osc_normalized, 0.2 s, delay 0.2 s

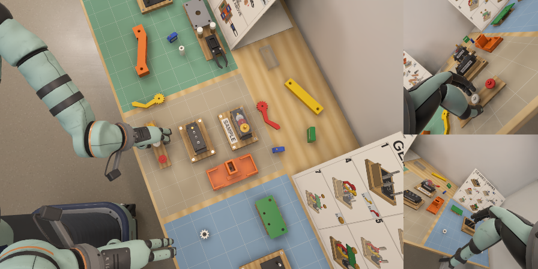R 459 88 1100, 0 0 -100, 100 0 0, 81, tips 13 -10 103, 18 89 104, 3 89 105. L 452 319 843, 3 1 -100, -95 -30 -3, 30, tips 12 -18 104, 20 -61 105, 5 -61 105. Base. Camera 581 143 1680, -1 22 -98, 100 -7 -3

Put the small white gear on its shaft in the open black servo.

[0.000, 0.000, 0.000, 0.000, 0.000, 0.000, -1.00, 0.000, 0.000, 0.000, 0.000, 0.000, 0.000, 0.000, 0.000, 0.000, 0.000, 0.000, 0.000, 0.000, 0.000, 0.000, 0.24, 0.000, 0.000, 0.000, 0.000, 0.000, 0.000, 0.000, 0.000, 0.000, 0.000, 0.000, 0.000]
